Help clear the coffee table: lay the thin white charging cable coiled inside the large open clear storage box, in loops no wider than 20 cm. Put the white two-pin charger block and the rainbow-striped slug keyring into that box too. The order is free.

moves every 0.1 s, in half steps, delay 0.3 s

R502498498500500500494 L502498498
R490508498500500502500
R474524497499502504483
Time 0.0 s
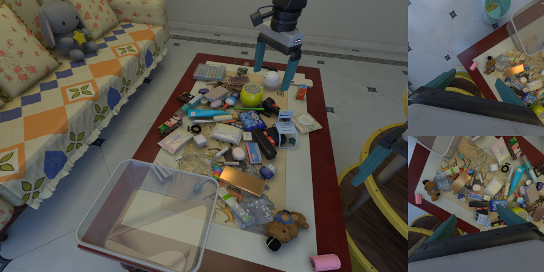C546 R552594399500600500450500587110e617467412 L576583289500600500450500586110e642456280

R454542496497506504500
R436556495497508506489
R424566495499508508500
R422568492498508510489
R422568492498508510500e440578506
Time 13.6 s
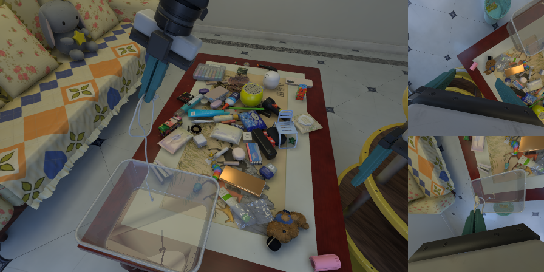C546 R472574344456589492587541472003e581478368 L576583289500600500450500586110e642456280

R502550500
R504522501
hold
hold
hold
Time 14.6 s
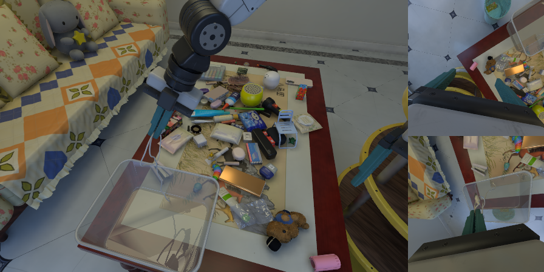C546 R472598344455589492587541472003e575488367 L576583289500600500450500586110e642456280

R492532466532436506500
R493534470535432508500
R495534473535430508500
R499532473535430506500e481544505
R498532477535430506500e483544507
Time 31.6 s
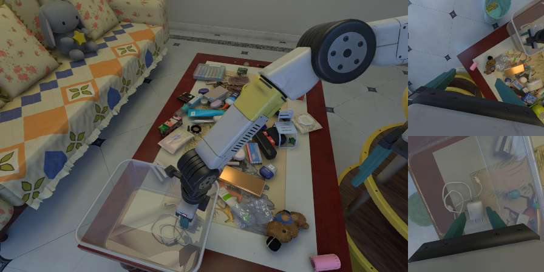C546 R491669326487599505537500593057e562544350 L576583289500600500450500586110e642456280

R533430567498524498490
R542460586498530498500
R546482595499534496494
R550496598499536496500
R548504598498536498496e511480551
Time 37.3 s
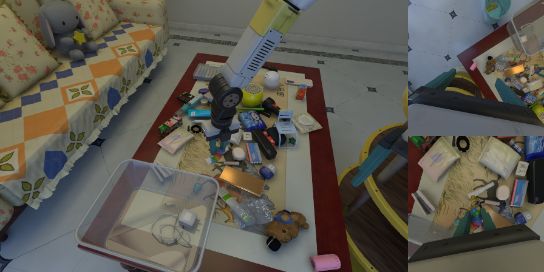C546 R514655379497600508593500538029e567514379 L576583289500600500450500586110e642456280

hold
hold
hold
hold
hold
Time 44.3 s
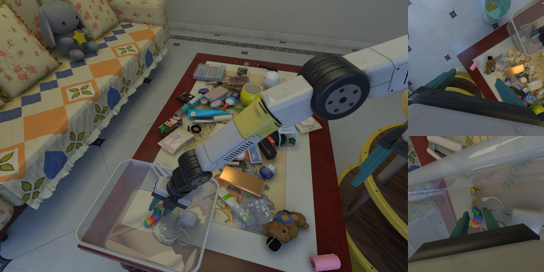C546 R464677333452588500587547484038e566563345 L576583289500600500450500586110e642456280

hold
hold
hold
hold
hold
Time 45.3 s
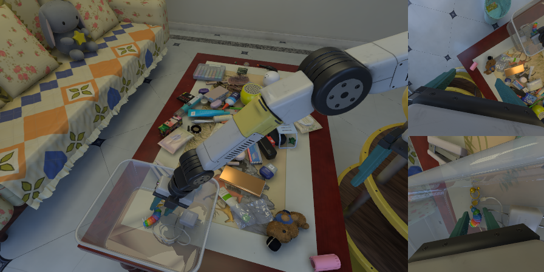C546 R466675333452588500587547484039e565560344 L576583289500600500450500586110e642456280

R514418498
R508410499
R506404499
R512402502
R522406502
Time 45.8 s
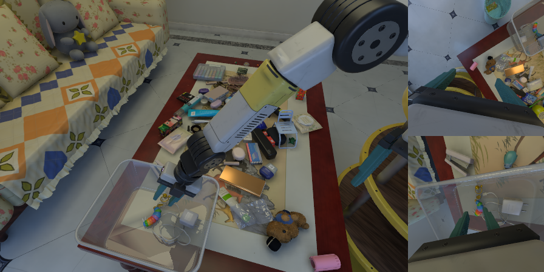C546 R471657333452588500587548484039e562534341 L576583289500600500450500586110e642456280

R538416503
R550426505
R546446504
R536466504
R520484501
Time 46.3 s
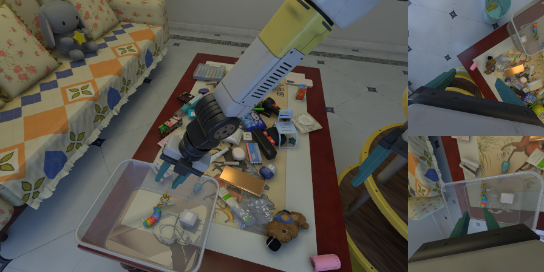C546 R477633334452588500587547484039e567508341 L576583289500600500450500586110e642456280

hold
hold
hold
hold
hold
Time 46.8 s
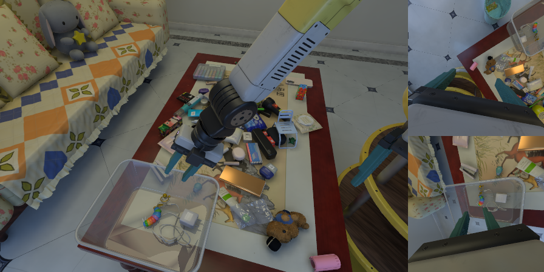C546 R483626335452588500587547484039e571497340 L576583289500600500450500586110e642456280

hold
R500498500
hold
hold
hold
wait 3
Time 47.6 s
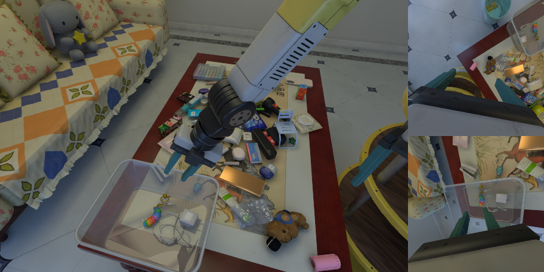C546 R483627335452588500587547484039e571497340 L576583289500600500450500586110e642456280

hold
hold
hold
hold
hold
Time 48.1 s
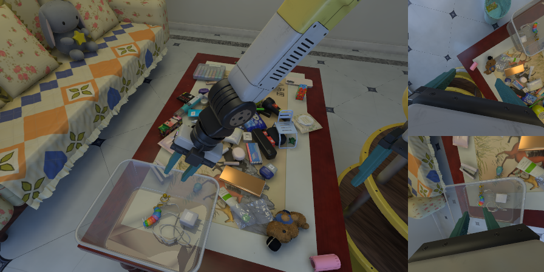C546 R483627335452588500587547484039e571497340 L576583289500600500450500586110e642456280

done
